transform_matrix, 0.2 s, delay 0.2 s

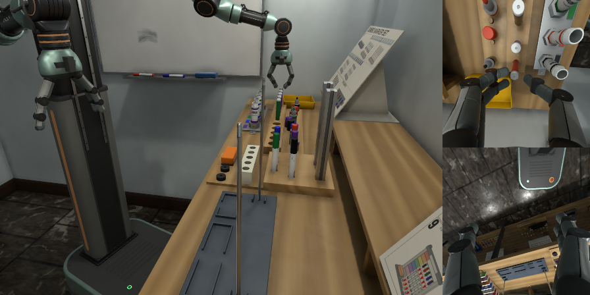R 243 -240 998, 0 0 -100, 0 100 0, 126, tips 0 -75 146, 12 74 147, -12 74 147. L 429 612 923, 3 1 -100, -94 -33 -3, 23, tips 0 21 145, 12 -20 146, -12 -19 147. Base. Camera 895 -613 1201, -49 77 -41, 85 53 -2
right matrix: -1.000 0.000 -0.002 0.243 0.000 1.000 -0.002 -0.240 0.002 -0.002 -1.000 0.998; gripper: 0.126; thumb: 0.000 -0.075 0.146; index: 0.012 0.074 0.147; middle: -0.012 0.074 0.147
left matrix: 0.329 -0.944 0.031 0.429 -0.944 -0.329 0.007 0.612 0.003 -0.031 -0.999 0.923; gripper: 0.023; thumb: 0.000 0.021 0.145; index: 0.012 -0.020 0.146; middle: -0.012 -0.019 0.147
base: 0.000 0.000 0.000

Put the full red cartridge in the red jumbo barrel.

right matrix: -1.000 0.000 -0.002 0.243 0.000 1.000 -0.001 -0.240 0.002 -0.001 -1.000 0.998
left matrix: 0.330 -0.944 0.032 0.429 -0.944 -0.330 0.009 0.612 0.002 -0.033 -0.999 0.910; gripper: 0.011; thumb: 0.000 0.014 0.146; index: 0.012 -0.015 0.146; middle: -0.012 -0.012 0.147
